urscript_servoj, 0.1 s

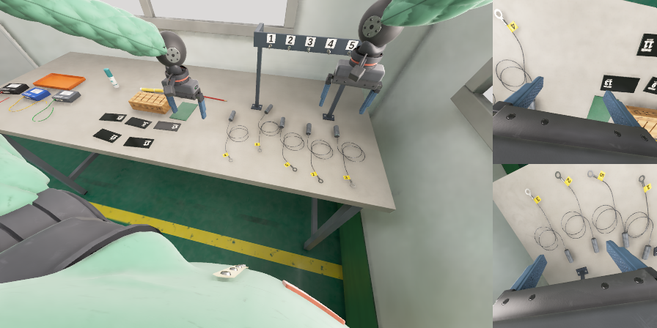R joints 139 21 -143 114 129 -53 56, 688 -90 191, 0 0 -100, 0 100 0, 110. L joints -28 122 14 126 104 -60 47, 586 419 111, 0 0 -100, -4 100 0, 110. Torso joints 591. Camera 131 29 522, 57 20 -79, 34 -94 0
servoj([2.4279, 0.3745, -2.4920, 1.9811, 2.2514, -0.9168, 0.9857]) # right
rq_move(0) # right
servoj([-0.4836, 2.1336, 0.2430, 2.2045, 1.8225, -1.0464, 0.8154]) # left
rq_move(0) # left
set_torso([0.591])

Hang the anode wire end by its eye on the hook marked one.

servoj([2.4279, 0.3740, -2.4919, 1.9815, 2.2512, -0.9161, 0.9865]) # right
servoj([-0.5560, 2.2207, 0.3141, 2.2365, 1.8368, -0.9885, 0.9595]) # left
rq_move(93) # left
